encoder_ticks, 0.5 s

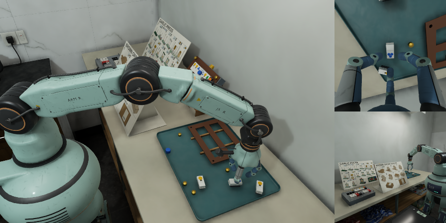R joints 112 70 49 5 63 -65, -264 -637 75, 1 0 -100, 65 -76 0, 41, tips 0 -28 146, 24 14 147, -25 14 147. Torso joints 317. Base. Camera -673 -228 792, 73 -25 -64, -32 -95 0
3320,2844,2600,2105,2770,1309,41,0,-28,146,24,14,147,-25,14,147,317,0,0,2048

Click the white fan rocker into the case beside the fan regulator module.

3316,2868,2599,2102,2742,1292,41,0,-28,147,24,14,147,-25,14,147,317,0,0,2048
